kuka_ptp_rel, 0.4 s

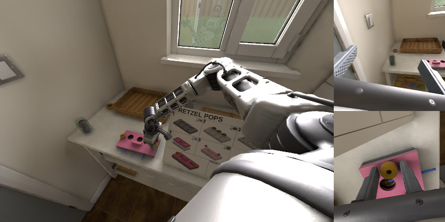R joints 85 39 -122 100 -101 56 -148, 407 -187 52, 0 0 -100, -56 83 0, 38. L joints -5 37 64 113 113 -87 120, 339 423 423, 77 -63 -7, -61 -71 -35, 110. Torso joints 479. Base. Head -36 42. Camera 108 -49 579, 60 -44 -67, -59 -81 0

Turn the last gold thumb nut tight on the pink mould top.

R: PTP_REL {A1 -0.04, A2 -0.06, A3 0.04, A4 -0.22, A5 0.12, A6 0.11, A7 -0.17}
R: GRIP(21.2)
